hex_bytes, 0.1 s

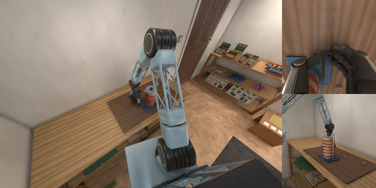R -56 838 643, 1 100 0, -56 0 83, 27, tips 0 -26 176, 30 24 178, 0 24 178, -30 24 178. Head -17 48. Camera 885, 0 74 67, 100 0 0

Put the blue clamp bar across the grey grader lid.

7DE7F9833800800800D28800800800800800800800800800800800800800800
